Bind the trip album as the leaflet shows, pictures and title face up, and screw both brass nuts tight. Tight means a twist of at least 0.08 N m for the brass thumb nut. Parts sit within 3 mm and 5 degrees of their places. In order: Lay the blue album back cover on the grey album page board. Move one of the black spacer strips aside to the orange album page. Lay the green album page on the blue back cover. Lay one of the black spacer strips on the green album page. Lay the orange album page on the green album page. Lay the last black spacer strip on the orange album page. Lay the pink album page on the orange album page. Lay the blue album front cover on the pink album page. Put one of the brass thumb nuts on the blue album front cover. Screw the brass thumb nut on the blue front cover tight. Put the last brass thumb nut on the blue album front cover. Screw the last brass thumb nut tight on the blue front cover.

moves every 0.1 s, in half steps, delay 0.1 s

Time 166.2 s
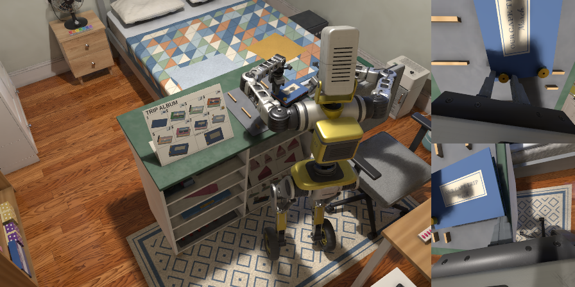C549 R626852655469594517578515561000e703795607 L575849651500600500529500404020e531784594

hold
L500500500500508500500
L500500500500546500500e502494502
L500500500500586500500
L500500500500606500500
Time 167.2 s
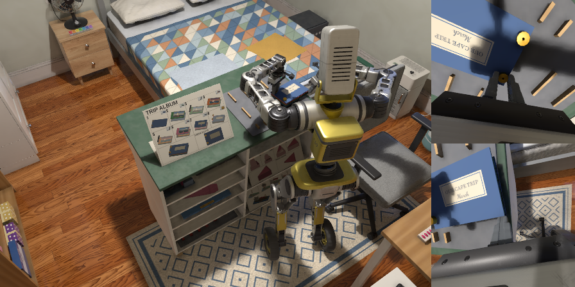C549 R626853655469594517578515561000e703794607 L575849651500600500415500448020e531784594

L500500500500610500500e500498500
L500500500500610500500
L500500500500610500500
L500500500500610500500e500500500
L500500500500610500500
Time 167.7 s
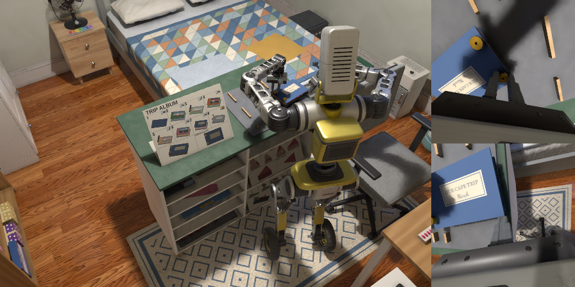C549 R626852655469594517578515561000e703794607 L575849651500600500410500544020e531785594

L500500500500610500500
L500500500500610500500e500494500
L500500500500610500500
L500500500500610500500
L500500500500610500500
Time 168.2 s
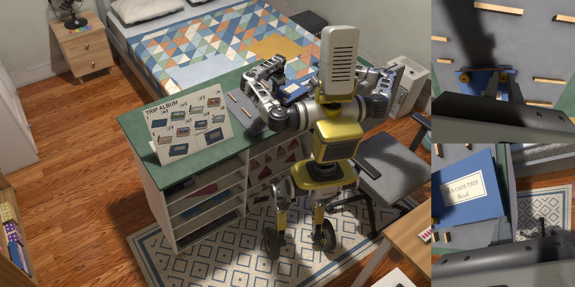C549 R626852655469594517578515561000e703794607 L575849651500600500479500598020e531784594

L500500500500610500500
L500500500500610500500e498496498
L500500500500612500500
L500500500500612500500
L500500500500610500500
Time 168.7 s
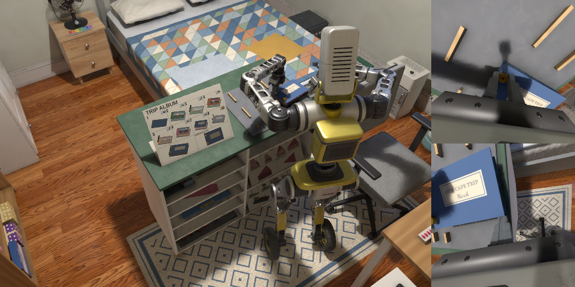C549 R626853655469594517578515561000e703795607 L575849651500600500579500562020e531785594

L500500500500610500500e500494500
L500500500500610500500
L500500500500602500500
L500500500500566500500
hold
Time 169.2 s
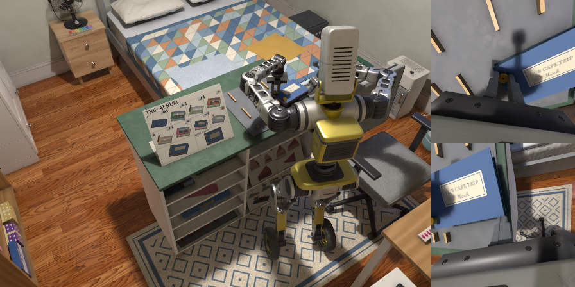C549 R626852655469594517578515561000e703794607 L575849651500600500598500482020e531785594

hold
hold
L500500500500500500514
L500500500500500500513
hold
